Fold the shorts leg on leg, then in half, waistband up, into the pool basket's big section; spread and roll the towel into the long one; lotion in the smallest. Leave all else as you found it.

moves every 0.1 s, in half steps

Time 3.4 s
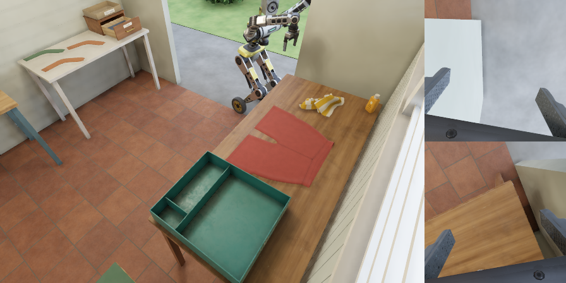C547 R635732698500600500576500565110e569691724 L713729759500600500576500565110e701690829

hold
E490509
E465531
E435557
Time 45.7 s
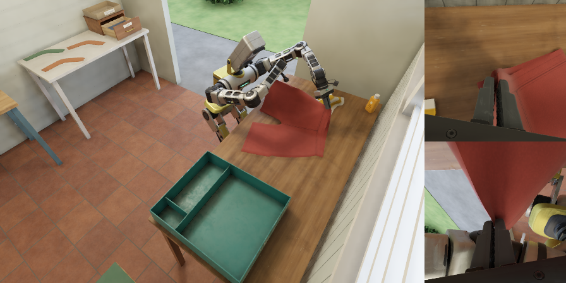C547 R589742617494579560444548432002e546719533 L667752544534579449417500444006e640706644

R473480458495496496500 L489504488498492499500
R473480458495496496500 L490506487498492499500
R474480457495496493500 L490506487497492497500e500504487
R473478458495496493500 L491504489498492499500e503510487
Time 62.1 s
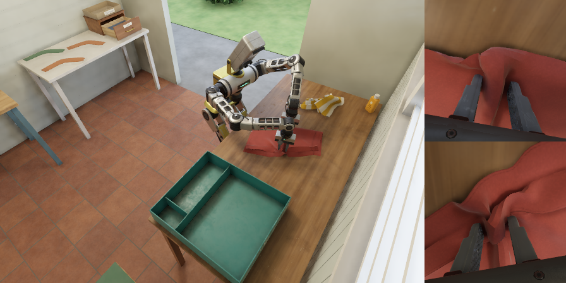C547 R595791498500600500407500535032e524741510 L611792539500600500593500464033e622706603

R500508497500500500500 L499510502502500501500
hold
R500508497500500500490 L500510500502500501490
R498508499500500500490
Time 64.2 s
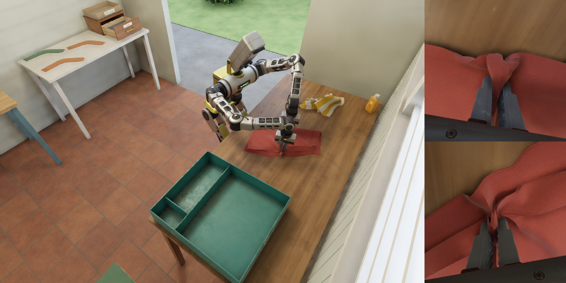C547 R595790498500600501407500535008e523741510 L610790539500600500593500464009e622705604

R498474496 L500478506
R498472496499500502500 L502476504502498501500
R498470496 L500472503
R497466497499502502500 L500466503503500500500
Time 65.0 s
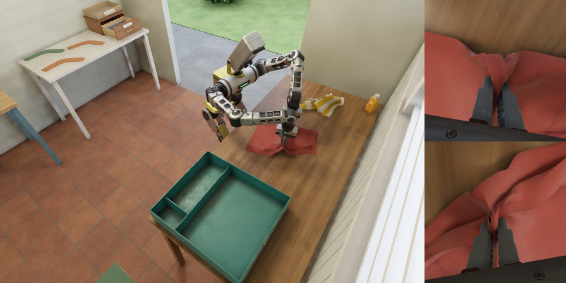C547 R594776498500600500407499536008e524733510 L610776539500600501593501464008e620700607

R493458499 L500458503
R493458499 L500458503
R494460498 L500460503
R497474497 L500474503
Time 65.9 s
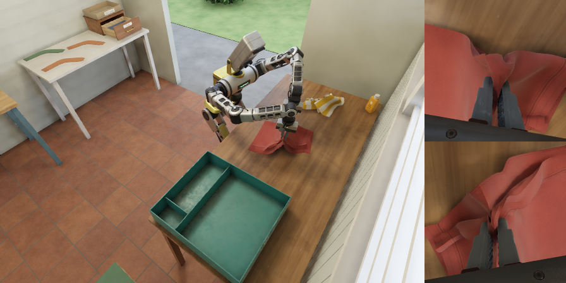C547 R593766498499600501407499536008e524729511 L609767540499600501593501464008e619697609

R498446499492500485500 L497446503493500484500
R496434499490500478500 L495434503491500479500
R497436497491500479500 L497436500491500479500e460456519
R497436497491500479500 L497438500493500481500e453454518
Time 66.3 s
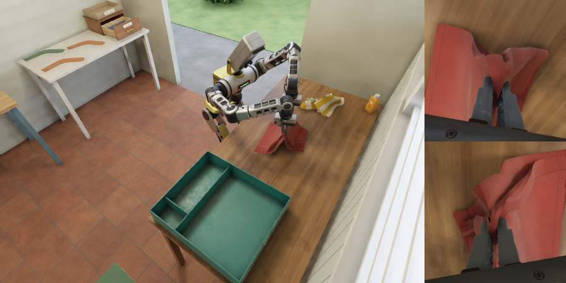C547 R592755498512599495407513535008e518724509 L609755540513599495592487464008e613689613

R497434500491500479500 L497436503493498481500e450456518
R498434499491500479500 L496436502491500479500e452460519
R497436497491502479500 L497438500491502479500e456466518
R488440495490508481500 L498442493493506481500
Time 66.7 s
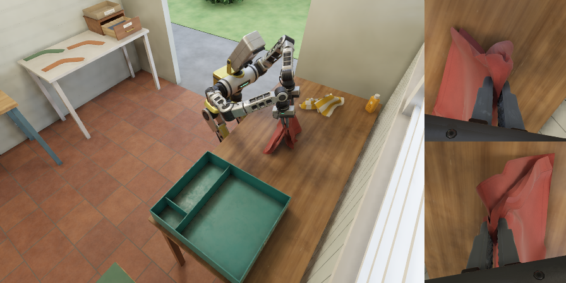C547 R592741499527596489411529534008e512720508 L608741540527596489589471465008e603680617

R480446493490514484500 L499448486493512484500
R477450493492516485500 L497452482492516485500
R475450495492518485500 L499450483492518485500
R474448494492518485500 L499450483492518485500
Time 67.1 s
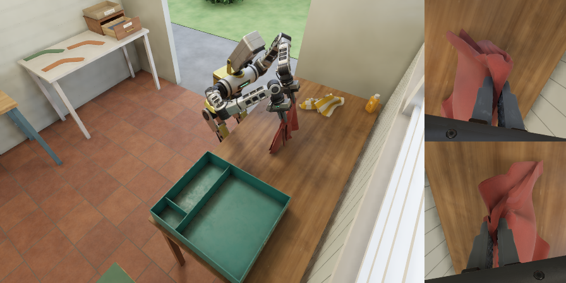C547 R587730497536591479419541542008e505716507 L608730536536591481581459458008e599678618

R475450492493516486500 L498450480492516485500
R475450492493516486500 L498452480492516485500
R474452494492518485500 L497452482492516485500
R469458497492518488500 L490456484492516488500
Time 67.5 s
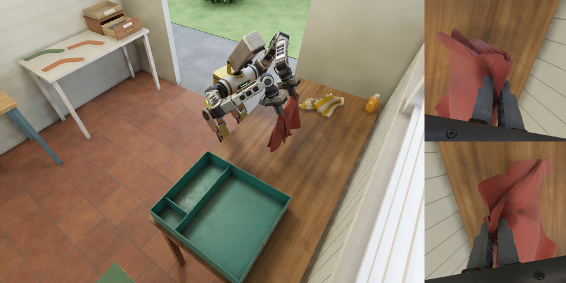C547 R582720496542585470430552549008e499713508 L607720532543586471571448452008e596676620

R461466496492516491500 L482464482492516491500
R460468495491516492500 L479468482492516491500
R460468497491516492500 L479468482492516491500
R459466499492516491500 L479466482492518491500
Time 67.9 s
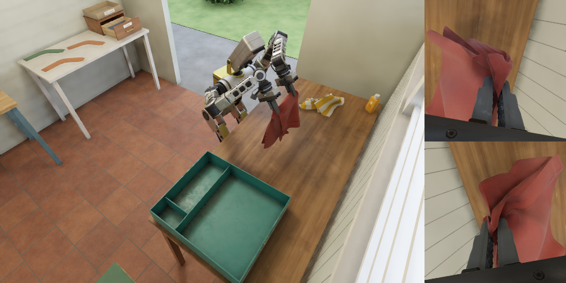C547 R574713495544580459440560553008e492711508 L603713528544581461561441447008e594675620

R460468497492518491500 L479468482492518491500
R459468496492518491500 L479468482491516492500
R462470499492516494500 L480470483491514492500
R476480498495510496500 L488480490494510495500
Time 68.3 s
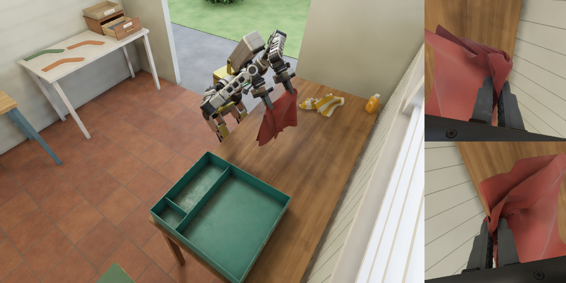C547 R565706495543575450450566556008e486709509 L598706524543575451550434444008e592674621

hold
hold
hold
hold
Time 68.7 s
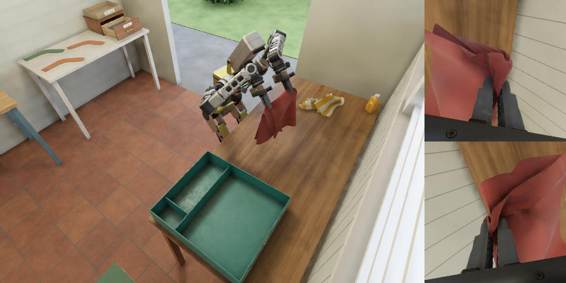C547 R564705495543574449452567557008e486709509 L598705524543575449549433443008e592674621

hold
hold
hold
hold
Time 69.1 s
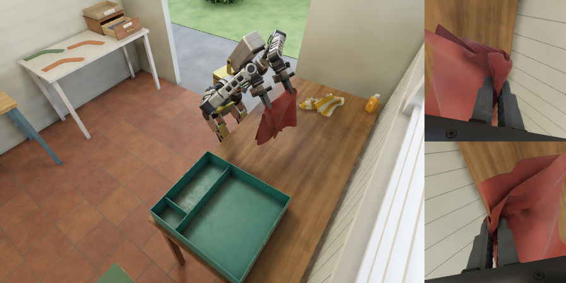C547 R564705495543574449452567557008e486709509 L598705524543575449549433443008e592674621

hold
hold
hold
hold
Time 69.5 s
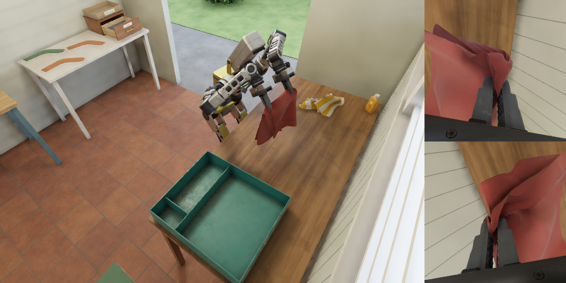C547 R564705495543574449452567557008e486709509 L598705524543575449549433443008e592674621

hold
hold
hold
hold
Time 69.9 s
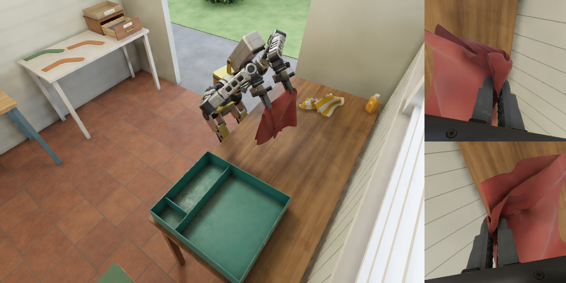C547 R564705495543574449452567557008e486709509 L598705524543575449549433443008e592674621

hold
hold
hold
hold
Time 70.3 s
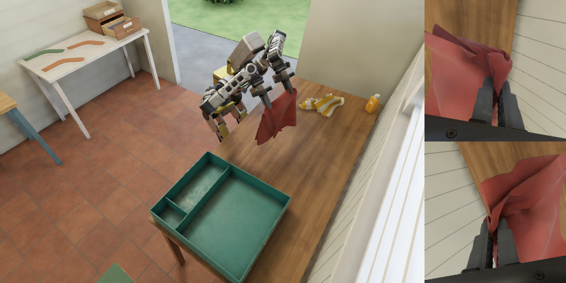C547 R564705495543574449452567557008e486709509 L598705524543575449549433443008e592674621

hold
hold
hold
hold
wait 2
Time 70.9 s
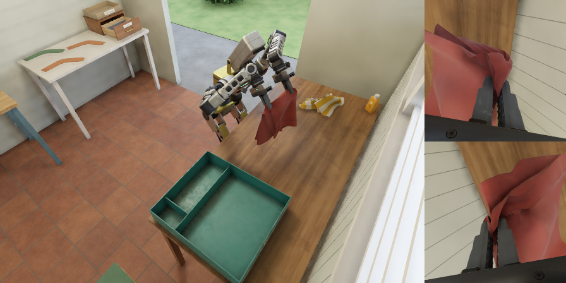C547 R564705495543574449452567557008e486709509 L598705524543575449549433443008e592674621

hold
hold
hold
R500484500e495484509 L502484501
R500470500e494470516 L502470501
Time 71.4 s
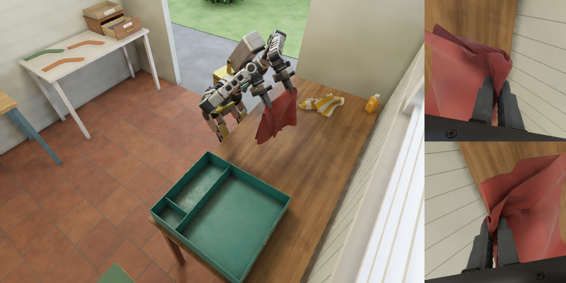C547 R564703495543574449452567557008e486708510 L598703524543575449549433444008e592674621

R499464502 L500464503
R500468500 L502468501
R501480498 L502480501
R498492499
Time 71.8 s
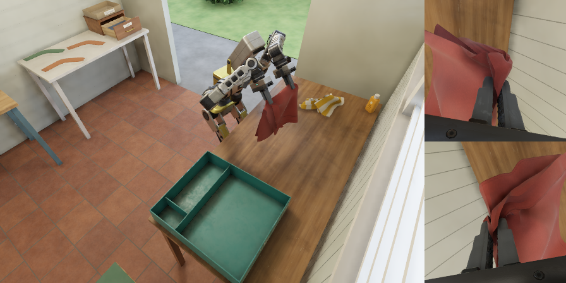C547 R564698495543575449451567557008e487703512 L598698524543575449549434443008e591674620

hold
hold
hold
B498500498
B488500489
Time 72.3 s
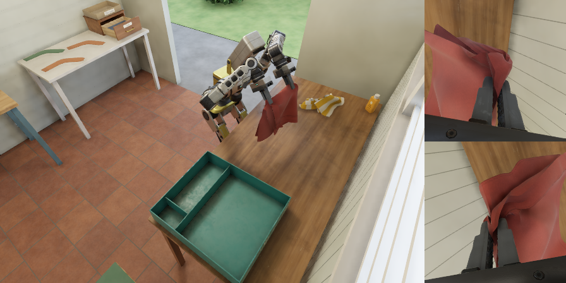C547 R564698495543575449452567557008e486703512 L597698524543575449549434443008e590674620

B474501475
L495496503 B459501461
R493496502 B449502450
B444503445
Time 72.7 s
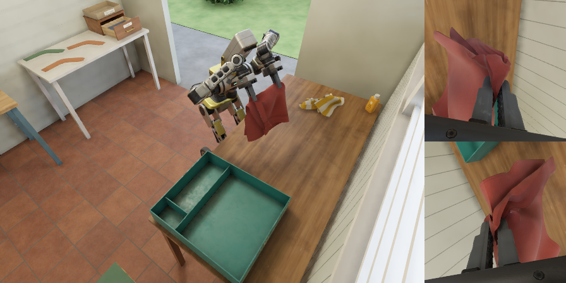C547 R540698503537575445458567562008e465703529 L577698529537575445542434439008e580674625

L499498502 B445503446
B452502454
B464501465
L505502498 B480501480
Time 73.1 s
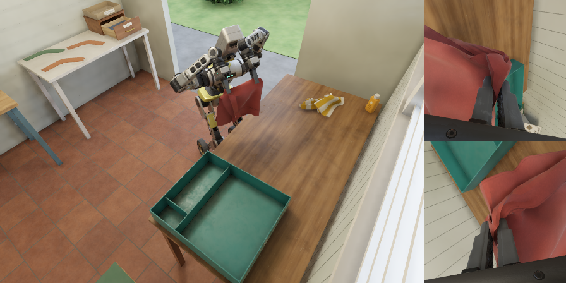C547 R511697520529574440467567566008e440703555 L550697540529574440533433433008e567674634

R504502497 B494500492
R506502496 B501500493
B502500485
B501500476
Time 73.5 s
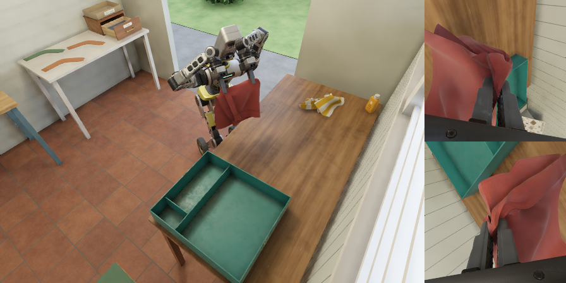C547 R507698520527575439469567568008e437703559 L547698539527575439531433432008e567674633

R497498501 B500500467
R497500501 B499500459
B499500451
B499500444
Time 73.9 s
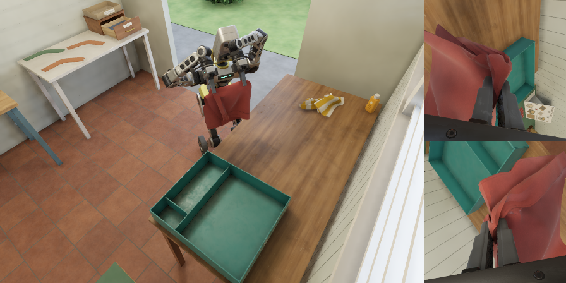C547 R493698521521574436476567570008e426703567 L535698535521575437524433430008e564674626

R496500499 B500500438
L498498499 B500500433
B500500428
L500500502 B500500424
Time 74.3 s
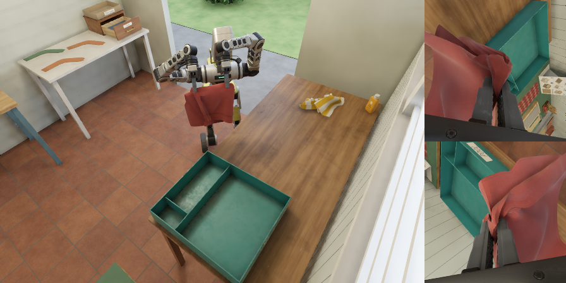C547 R464698526506574434492567574008e410703584 L508698531507575434508433426008e557674614

B500500421
B500500419
B500500417
B500500417
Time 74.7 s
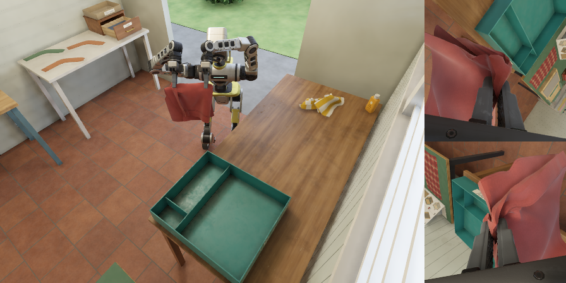C547 R434698539490574434510567574008e396703609 L478698533491575434490433426008e546674602

B500500418
B500500420
B500500422
B500500426
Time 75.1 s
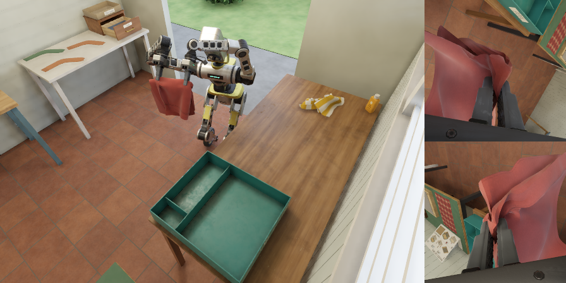C547 R412698557476574438526567570008e388703636 L453698541477575438475433430008e532674594

B500500430
B500500435
B500500441
B500500448
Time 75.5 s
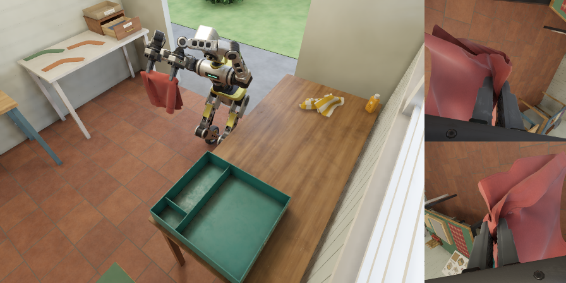C547 R392698580463574445541567562008e387703659 L429698556463575444459433437008e519674589

B500500455
R502498499 B500500463
L502498499 B500500471
B500500480
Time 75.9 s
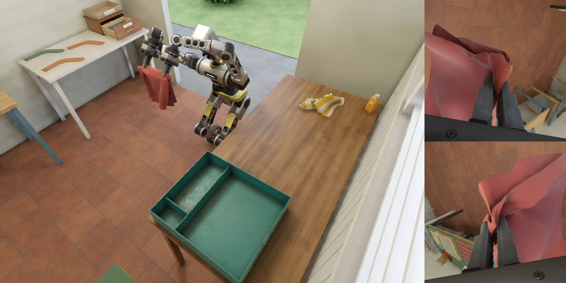C547 R384697593456574449548567557007e389703672 L418698565457575449452433443008e512674588

B500500488
R502500499 L503500497 B501500496
B506500500
B513500501
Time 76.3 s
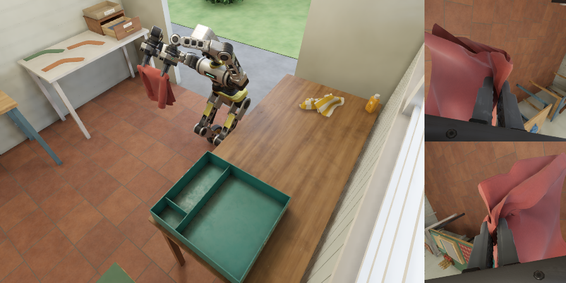C547 R383697595455574450549567556007e388703674 L417698566456575450451433444008e510674587

B521500500
B528500500
B535500500
B541500500
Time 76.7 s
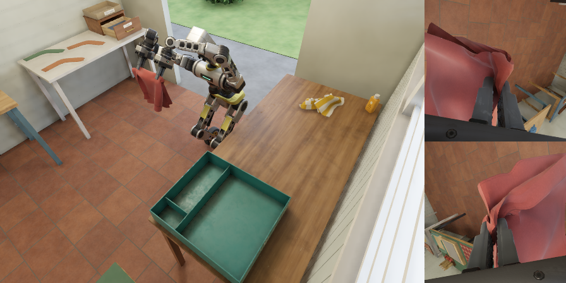C547 R375697586455574450549567556007e381703665 L409698557456574450451433444008e503674578

B548500500
B553500500
B558500500
B562500499
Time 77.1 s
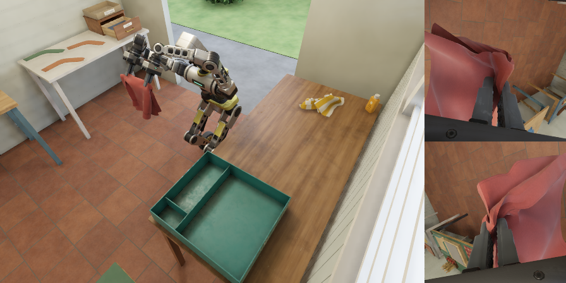C547 R361698569455574450549567556007e366703648 L394698540456575450451433443008e488674561

B566500500
B568500500
B570500500
B572500500
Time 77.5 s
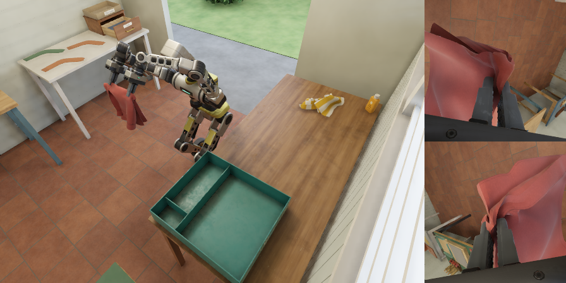C547 R344698550455574450549567556007e347703626 L377698521456575450451433443008e469674539

B572500500
B572500500
B570500500
B568500500
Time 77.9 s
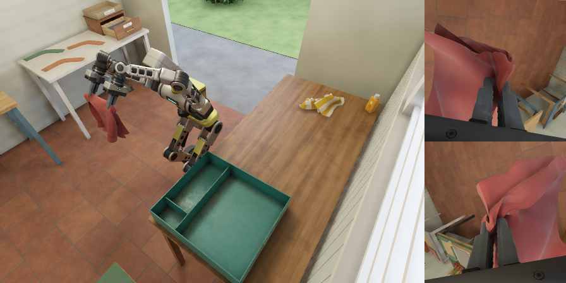C547 R321698524455574450549567556007e326703603 L354698494456575450451433443008e448674515

B565500500
B562500500
B558500500
B552500500
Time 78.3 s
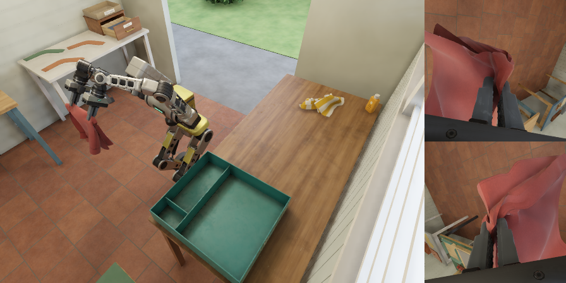C547 R303698503455575450549567556007e308703582 L336698474456575450451433443008e430674495

B546500500
B541500500
B535500500
B527500500
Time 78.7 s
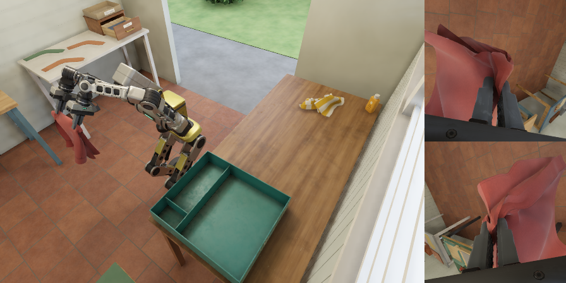C547 R292698491455574450549567556007e296703569 L325698462456575450451433443008e418674481

B519500500
B512500500
hold
B501500503
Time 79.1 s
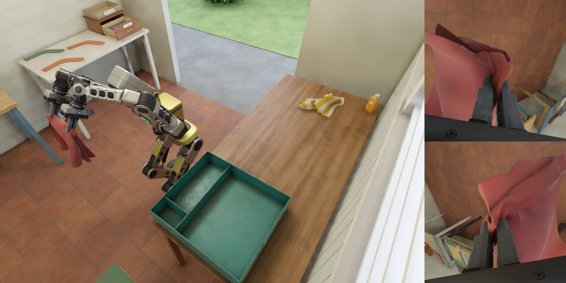C547 R287698485456575450549567556007e293703564 L320698456456575450451433443008e414674477

B501500509
B502500516
B503500523
B504500530
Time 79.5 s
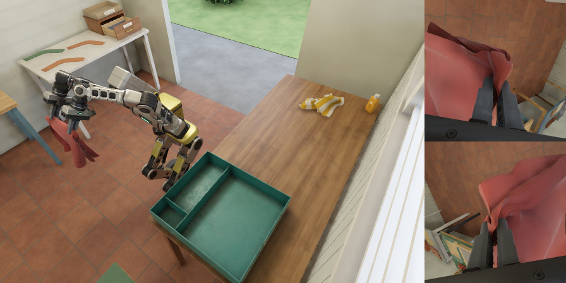C547 R289698481457574449547567558007e291703559 L323698453458575449453433442008e417674477

R502498499 B505500536
R500500497 B505500542
L502498499 B506500548
B507500553
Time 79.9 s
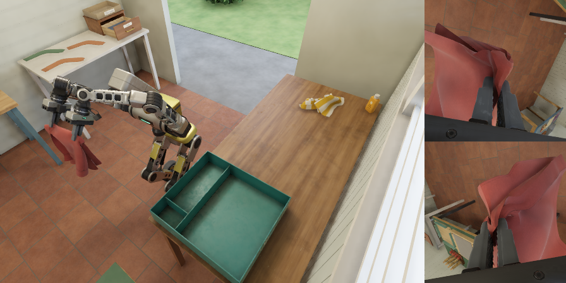C547 R295698466463574444540567563008e289703542 L333698442464575444460433437008e424674477

L502498499 B507500558
B507501563
B508501568
R502498499 B509501572
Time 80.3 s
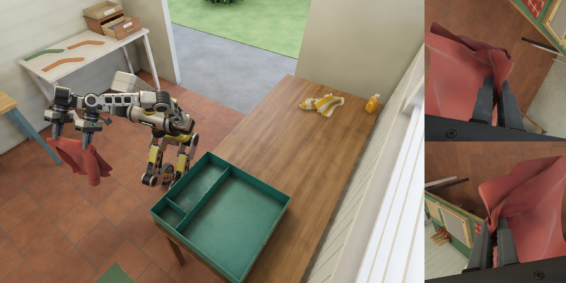C547 R312698442476574438526567570008e290703518 L354697426476575438474433430008e434674479

L502500499499498498500 B509500575
B509500578
B509501580
B510501582
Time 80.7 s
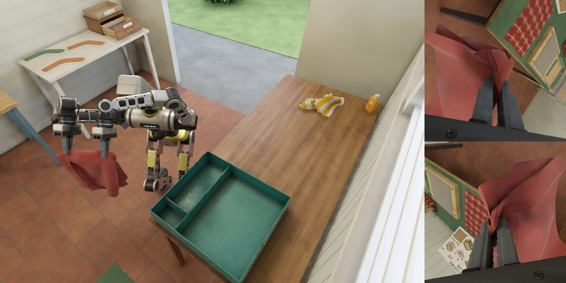C547 R336698419491574434510567574007e297703488 L380698414492575434491433426008e446674484

B510501584
B510501585
B510501585
B510500585
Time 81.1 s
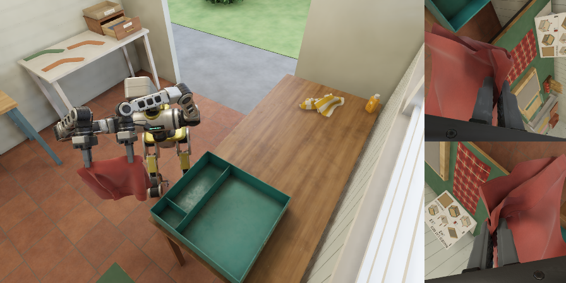C547 R367697402508575434491567574007e312703458 L411698408509575434510433426008e457674492

B510500585
B510501584
B510501581
B510501579
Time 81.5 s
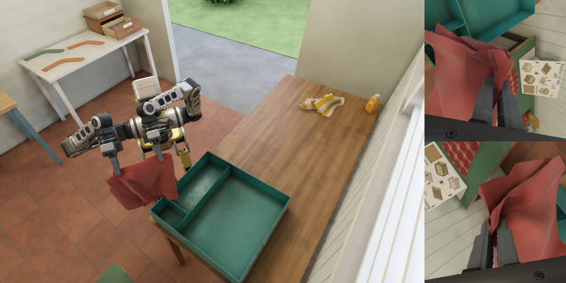C547 R402698393524575438472567569007e334703434 L443698410525575438528433431008e466674503

B509501576
B509501573
B508500569
B508500565
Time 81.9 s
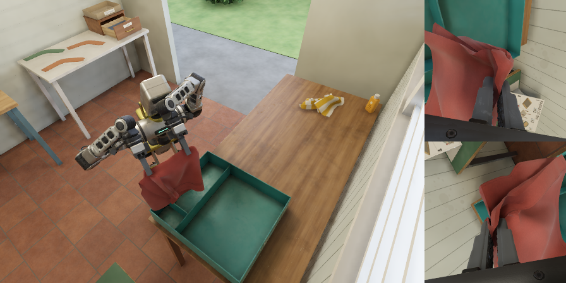C547 R433698392537575445458567561007e358703417 L469698418538575446543433439008e471674514

B507500561
B506500556
B506500550
B506501544
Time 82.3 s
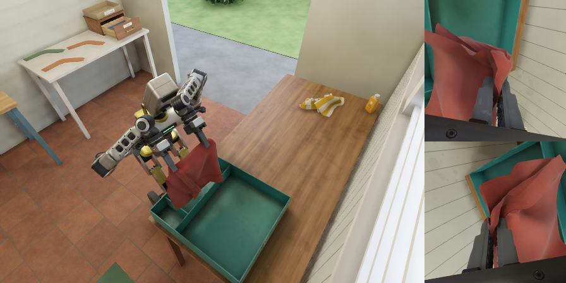C547 R456697397546574452448567553007e378703408 L488698428547575453552433447008e474674523

R499500499 B505501538
L500500500 B503500532
R496498498 L497498500 B503500526
B502500519
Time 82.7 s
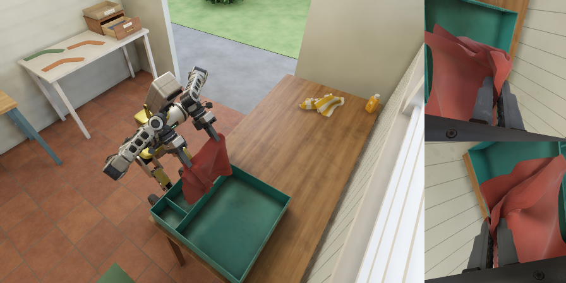C547 R470697401551574457443567548007e390703405 L498698435552575458557433452008e474674528

B502500512
R497500500 B501500506
hold
L500500500
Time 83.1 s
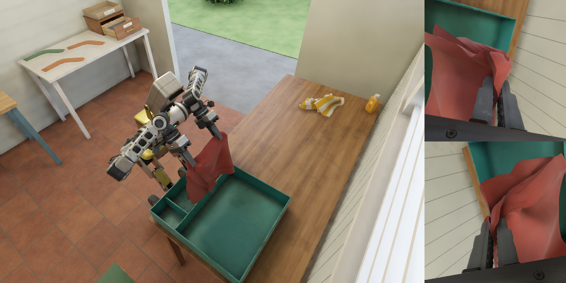C547 R473698402552574458442567546007e393703404 L500698437553575459559433454008e474674529

hold
hold
hold
hold
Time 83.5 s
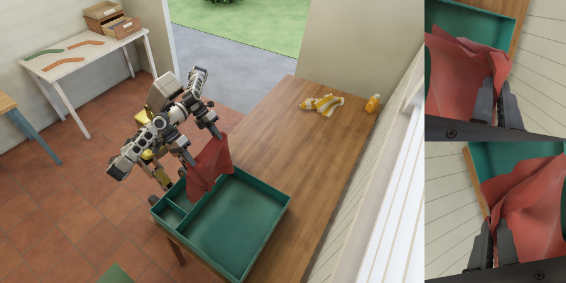C547 R473698402552574458442567547007e393703404 L500698437553575459558433454008e474674529

hold
B501500500
B509500501
B524500503
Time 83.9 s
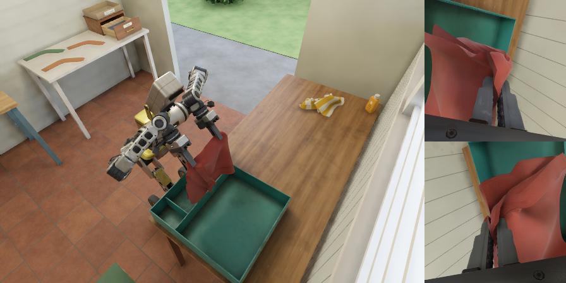C547 R473697402552574458442567546007e394703403 L500698437553575459558433454008e475674529

B540500505
B549500506
B551500506
B545500505
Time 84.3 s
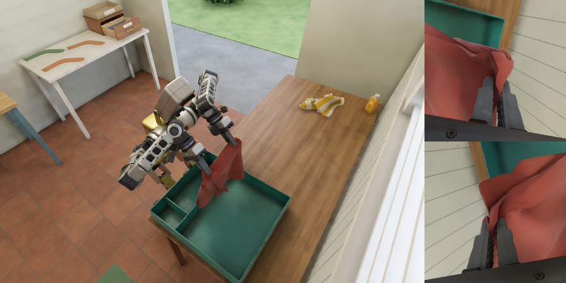C547 R488698392552575459441567546007e411703391 L515698427553575460559433455008e490674518

R498498501 L498498501 B532500504
B515500502
hold
hold
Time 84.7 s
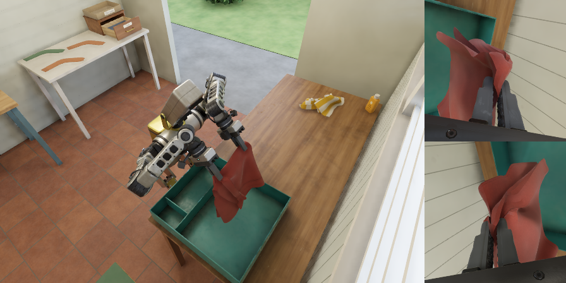C547 R499698385553575459441567545007e419703386 L525698421553575460560434455008e497674513

hold
hold
hold
hold
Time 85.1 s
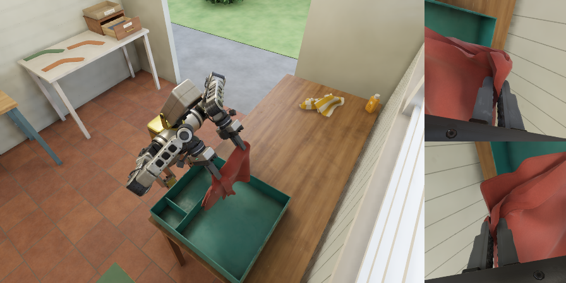C547 R498698386553574459441567545007e419703386 L525698421554575460560433455008e497674513

hold
hold
hold
hold
